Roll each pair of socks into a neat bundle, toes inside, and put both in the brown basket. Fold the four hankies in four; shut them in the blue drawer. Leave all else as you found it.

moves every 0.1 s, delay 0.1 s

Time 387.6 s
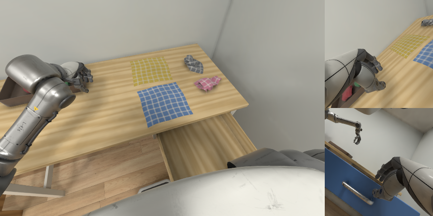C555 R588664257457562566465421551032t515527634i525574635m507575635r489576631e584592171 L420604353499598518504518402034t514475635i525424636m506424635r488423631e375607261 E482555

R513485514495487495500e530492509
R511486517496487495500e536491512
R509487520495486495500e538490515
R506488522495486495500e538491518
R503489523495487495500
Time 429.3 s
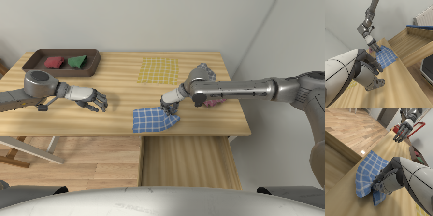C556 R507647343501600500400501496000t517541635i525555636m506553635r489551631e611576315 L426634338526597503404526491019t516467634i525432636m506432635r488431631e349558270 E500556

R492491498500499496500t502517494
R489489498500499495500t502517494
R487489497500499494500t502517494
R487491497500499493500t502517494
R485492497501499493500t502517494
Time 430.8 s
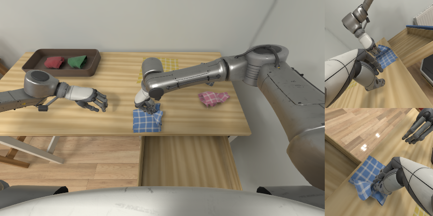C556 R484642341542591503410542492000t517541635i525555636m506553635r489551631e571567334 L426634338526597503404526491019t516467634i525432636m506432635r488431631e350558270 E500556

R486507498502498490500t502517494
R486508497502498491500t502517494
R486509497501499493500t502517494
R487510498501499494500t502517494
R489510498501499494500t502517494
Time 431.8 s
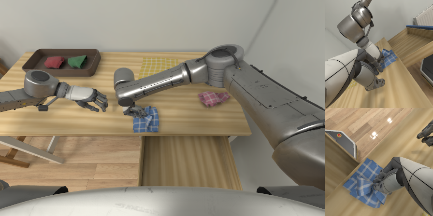C556 R474649340561579508422562490000t517541635i525555636m506553635r489551631e546568333 L426634338526597503404526491019t516467634i525432636m506432635r488431631e350558270 E500556

Rt502517494
Rt502517494
Rt501510496i499496498m500502499r500505500
Rt499498498i500509501m500511500r500512501
Rt498490500i500514500m500514500r500516501
Rt498487500i500517500m500514500r500511500
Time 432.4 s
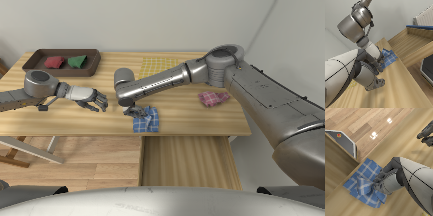C556 R474649340561579508422561490001t517542633i525559636m506560635r489559632e546568333 L426634338526597503404526491019t516467634i525432636m506432635r488431631e350558270 E500556

Rt498490501i499509499m500508501r500509499
Rt499496500
hold
Ri500499500
hold
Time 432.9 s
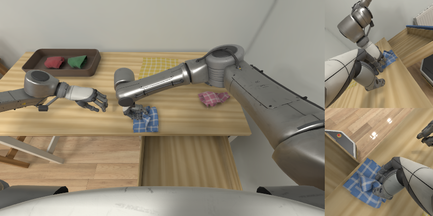C556 R474649340561579508422561490024t515530634i524571635m507571636r489571631e546568333 L426634338526597503404526491019t516467634i525432636m506432635r488431631e350558270 E500556

hold
R499499499500500501500
R498499499500500503500
R496499498500501505500
R495499498500501506500e504501500
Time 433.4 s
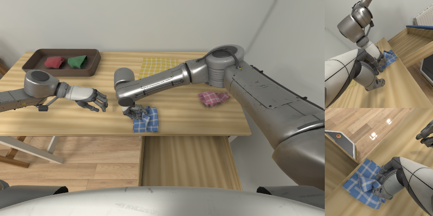C556 R473649340559581507420559490024t515530634i525570635m507571636r489571631e548569333 L426634338526597503404526491019t516467634i525432636m506432635r488431631e350558270 E500556

R495499499499500508500
R496499499499500509500
R496499498499500509500
R496499498499500509500
R496500498499500509500
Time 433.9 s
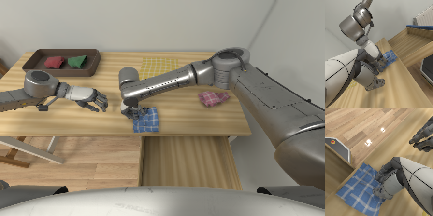C556 R469650339546589506412546490024t515530634i525570635m507571636r489571631e553572333 L426634338526597503404526491019t516467634i525432636m506432635r488431631e350558270 E500556

R497500498499500509500
R498499499499500507500
R499500499499500505500
R500500499500500503500
hold
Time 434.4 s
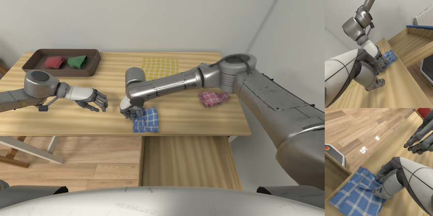C556 R467650339534594504407534489024t515530634i525570635m507571636r489571631e558575332 L426634338526597503404526491019t516467634i525432636m506432635r488431631e350558270 E500556

hold
hold
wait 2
R499499499500500503500
R497499499499500506500
R494500498499500509500
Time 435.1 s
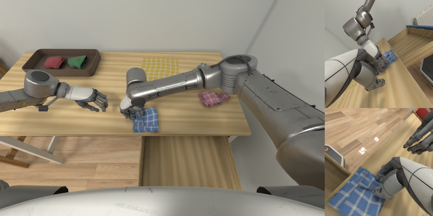C556 R466650339531595504406531489024t515530634i525570635m507571636r489571631e560576332 L426634338526597503404526491019t516467634i525432636m506432635r488431631e350558270 E500556

R491500498499500512500
R490500498498500513500
R489500498498500512500
R487499497499500510500
R486499497500500508500
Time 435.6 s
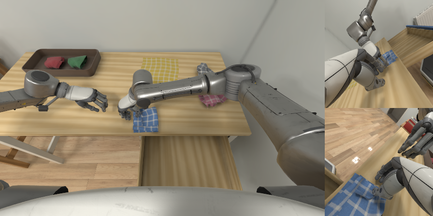C556 R459651338511599501401511488024t515530634i525570635m507571636r489571631e564584329 L426634338526597503404526491019t516467634i525432636m506432635r488431631e350558270 E500556

R485500497500500506500
R486498498499500506500
R489493498499500505500
R492488498500501503500
R495485498
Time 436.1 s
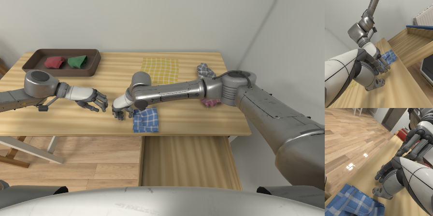C556 R451649338500600500401500488024t515530634i525570635m507571636r489571631e562586328 L426634338526597503404526491019t516467634i525432636m506432635r488431631e350558270 E500556

R498483498
R501482499500501501500
R503482499500503501500
R506483499500503502500
R509485500500502502500
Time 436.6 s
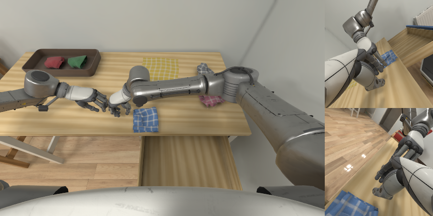C556 R451640337499600500400499491024t515530634i525570635m507571636r489571631e564583329 L426634338526597503404526491019t516467634i525432636m506432635r488431631e350558270 E500556

R512487500500502502500
R514489500500502502500
R515490501500502502500
R516491501500502502500
R517493500500502501500
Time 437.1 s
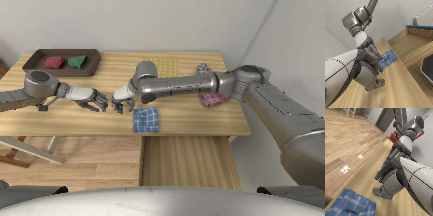C556 R457634338495600500400495495024t515530634i525570635m507571636r489571631e573582328 L426634338526597503404526491019t516467634i525432636m506432635r488431631e350558270 E500556

R517494500499502501500
R517494501e516494499
R517495501500501501500e516494499
R517496501500501501500
R517497500500501501500
